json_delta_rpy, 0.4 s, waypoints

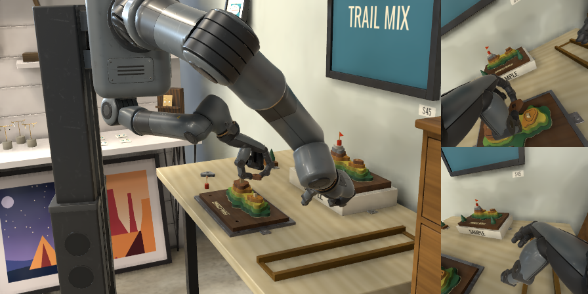R 461 -165 120, -16 65 -74, 97 24 0, 64, tips 17 6 124, 27 87 125, 6 87 125, -13 41 66. L 343 46 103, 5 -15 -99, -92 -40 1, 7, tips 17 -29 107, 25 -61 109, 6 -45 64, -14 -43 57. Base. Camera 111 -1261 566, 10 96 -27, 99 -11 -3

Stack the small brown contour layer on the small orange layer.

{"right": {"position": {"x": 0.4, "y": 0.5, "z": 0.4}, "rotation": {"roll": 0.0, "pitch": -0.1, "yaw": 0.1}, "thumb": {"thumb_x": -0.1, "thumb_y": 0.2, "thumb_z": 0.0}, "index": {"index_x": 0.4, "index_y": -0.2, "index_z": 0.0}, "middle": {"middle_x": 0.0, "middle_y": 0.3, "middle_z": 0.0}, "ring": {"ring_x": -0.2, "ring_y": 0.1, "ring_z": -0.5}}, "left": {"position": {"x": -4.3, "y": -13.8, "z": -29.2}, "rotation": {"roll": 0.0, "pitch": 0.0, "yaw": -0.7}, "grip": 0.00, "thumb": {"thumb_x": 0.9, "thumb_y": -3.0, "thumb_z": -1.0}, "index": {"index_x": 0.0, "index_y": 4.0, "index_z": -1.9}, "middle": {"middle_x": 0.0, "middle_y": 0.1, "middle_z": 0.5}, "ring": {"ring_x": 0.1, "ring_y": 0.0, "ring_z": -0.1}}}
